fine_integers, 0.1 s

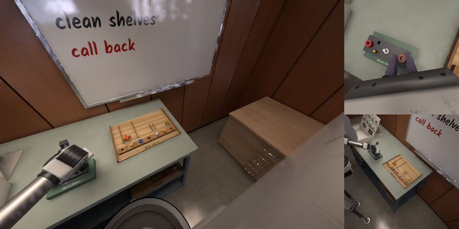R 664 233 91, 47 33 -82, 57 -82 0, 22. Base. Camera 243 -40 635, 65 -35 -68, -48 -88 0
66372,23261,9113,-27096,-8428,-8458,2165,0,0,0

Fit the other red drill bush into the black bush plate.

66372,23261,8513,-27094,-8427,-8463,0,-2,0,-1
